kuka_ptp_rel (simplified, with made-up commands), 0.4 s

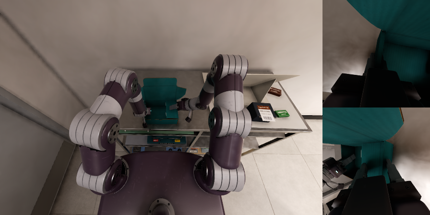R joints 5 49 5 120 -71 -38 60, 465 -92 78, 33 55 -77, 24 -83 -50, 57. L joints -14 32 44 98 19 -24 -4, 472 115 22, 50 1 -87, 2 -100 0, 13. Torso joints 820. Base. Head 0 57. Camera 12 -1 783, 54 0 -84, 0 -100 0

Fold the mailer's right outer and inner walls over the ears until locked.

R: PTP_REL {A1 -9.97, A2 -5.65, A3 6.23, A4 0.01, A5 35.73, A6 11.44, A7 -23.69}
R: GRIP(46.3)
L: PTP_REL {A1 -0.01, A2 0.05, A3 -0.05, A4 -0.06, A5 0.08, A6 0.08, A7 -0.07}
L: GRIP(7.3)
